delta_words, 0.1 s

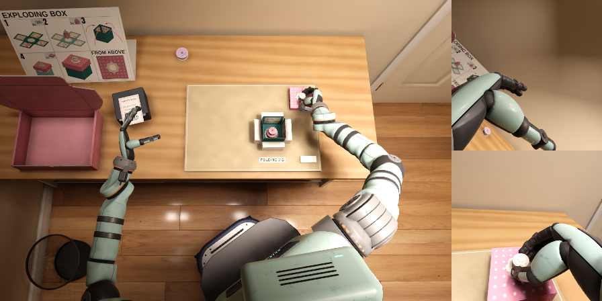R 310 1279 579, -46 80 38, 56 -7 83, 19, tips 13 22 104, 18 55 105, 3 54 105. L -213 946 343, 80 -15 58, 59 11 -80, 81, tips 13 10 103, 18 -89 104, 3 -89 105. Base. Camera 2114, 1 96 27, 100 -1 0

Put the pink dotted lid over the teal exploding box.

R up 18 close 15t501511497i500494498m500495499 L right 0 tipaway 0 B500500500
